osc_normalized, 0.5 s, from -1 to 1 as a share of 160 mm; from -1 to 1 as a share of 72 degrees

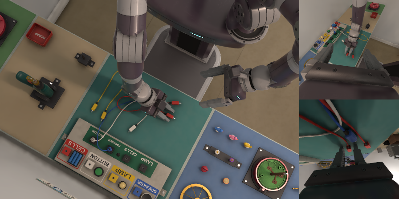R 362 100 18, 0 65 -76, -100 0 0, 29. L 287 174 298, 43 -69 -58, -90 -39 -21, 94. Base. Camera 606 147 1385, -19 -10 -98, -48 87 1

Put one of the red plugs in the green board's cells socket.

[-0.003, 0.001, -0.004, 0.000, 0.000, 0.000, 1.00, 0.000, 0.000, 0.000, 0.000, 0.000, 0.000, -1.00, 0.000, 0.000, 0.000]
